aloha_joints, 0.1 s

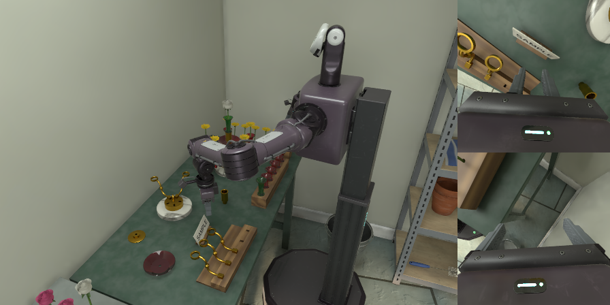R joints 16 10 51 89 41 -115 44, 379 -534 90, 26 27 -93, 71 -71 0, 110. L joints 110 79 -127 115 -74 -3 -14, 373 371 136, -2 0 -100, 66 -75 -2, 30. Torso joints 749. Base. Camera -219 1188 984, 44 -74 -51, -87 -50 -3
[1.926, 1.372, -2.214, 2.008, -1.291, -0.052, -0.242, 0.27, 0.271, 0.179, 0.896, 1.552, 0.723, -2.008, 0.771, 1.00, 0.749, 0.000, 0.000, 0.000]

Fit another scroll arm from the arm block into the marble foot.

[1.956, 1.588, -2.196, 2.119, -1.390, -0.114, -0.534, 0.27, 0.271, 0.178, 0.895, 1.551, 0.724, -2.006, 0.771, 1.00, 0.750, 0.000, 0.000, 0.000]
